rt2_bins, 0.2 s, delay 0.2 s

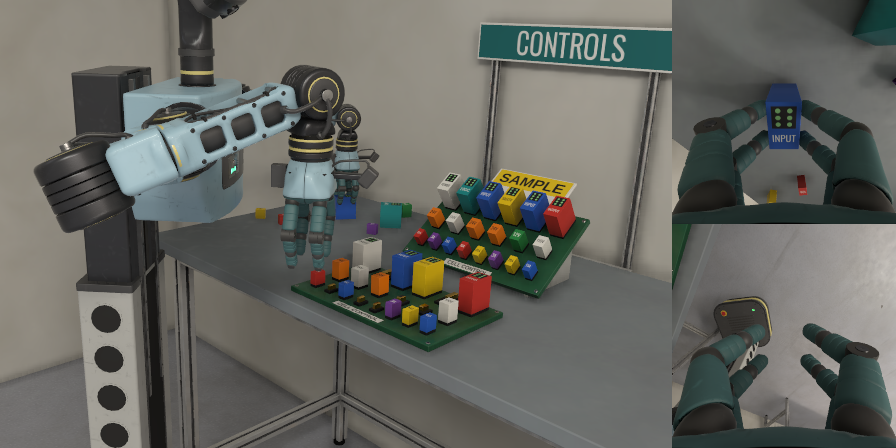R 297 -383 223, 0 0 -100, -10 -99 0, 36, tips 18 -26 131, 19 26 131, -19 26 131, -19 -26 131. L 308 575 58, -1 1 -100, 26 -96 -1, 25, tips 19 20 130, 19 -21 130, -19 -20 130, -19 21 130. Base. Camera 379 -1309 541, -5 96 -28, 100 6 2

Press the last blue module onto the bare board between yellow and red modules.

0 128 128 128 128 128 128 174 128 128 128 128 128 128 128 128 128 128 128 128 129 124 143 128 128 128 232 128 128 128 128 128 128 128 128 128 128 128 128 128 128 128
